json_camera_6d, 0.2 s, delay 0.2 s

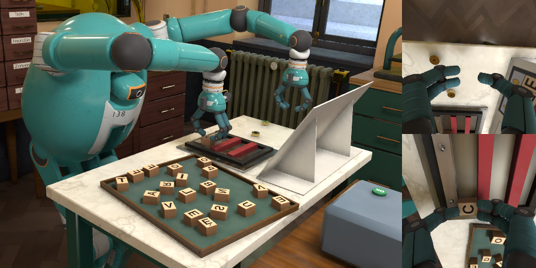R 24 12 1367, -6 94 34, 78 26 -58, 27, tips 0 -24 130, 12 20 131, -12 20 131. L 309 -83 1566, -6 94 35, 78 27 -57, 28, tips 0 23 130, 12 -22 131, -12 -22 131. Base. Camera 523, 6 -94 -34
{"right": {"position": [0.024, 0.012, 1.367], "rotation": [0.629, -0.228, 0.743, 0.775, 0.258, -0.577], "gripper": 0.027, "thumb": [0.000, -0.024, 0.130], "index": [0.012, 0.020, 0.131], "middle": [-0.012, 0.020, 0.131]}, "left": {"position": [0.309, -0.083, 1.566], "rotation": [0.628, -0.235, 0.742, 0.776, 0.266, -0.573], "gripper": 0.028, "thumb": [0.000, 0.023, 0.130], "index": [0.012, -0.022, 0.131], "middle": [-0.012, -0.022, 0.131]}, "base": [0.000, 0.000, 0.000]}

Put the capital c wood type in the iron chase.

{"right": {"position": [0.024, 0.020, 1.369], "rotation": [0.629, -0.229, 0.743, 0.775, 0.258, -0.576], "gripper": 0.013, "thumb": [0.000, -0.014, 0.125], "index": [0.012, 0.012, 0.128], "middle": [-0.012, 0.013, 0.127]}, "left": {"position": [0.309, -0.083, 1.566], "rotation": [0.628, -0.235, 0.742, 0.776, 0.266, -0.573], "gripper": 0.028, "thumb": [0.000, 0.024, 0.130], "index": [0.012, -0.022, 0.131], "middle": [-0.012, -0.022, 0.131]}, "base": [0.000, 0.000, 0.000]}
